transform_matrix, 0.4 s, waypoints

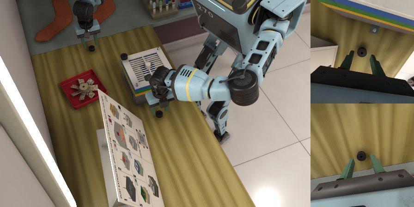R 503 -416 46, 0 -1 -100, 95 -32 0, 48. L 505 102 45, 0 -1 -100, -95 32 0, 48. Base. Camera 1068 720 1240, -39 -44 -81, -76 65 0
right matrix: 0.318 0.948 -0.001 0.503 0.948 -0.318 -0.005 -0.416 -0.005 0.001 -1.000 0.046; gripper: 0.048
left matrix: -0.317 -0.949 -0.001 0.505 -0.949 0.317 -0.010 0.102 0.009 -0.002 -1.000 0.045; gripper: 0.048
base: 0.000 0.000 0.000

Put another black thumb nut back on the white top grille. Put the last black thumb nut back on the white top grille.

right matrix: 0.318 0.948 -0.001 0.501 0.948 -0.318 -0.005 -0.415 -0.006 0.001 -1.000 0.018
left matrix: -0.317 -0.948 -0.001 0.506 -0.948 0.317 -0.010 0.100 0.010 -0.002 -1.000 0.017
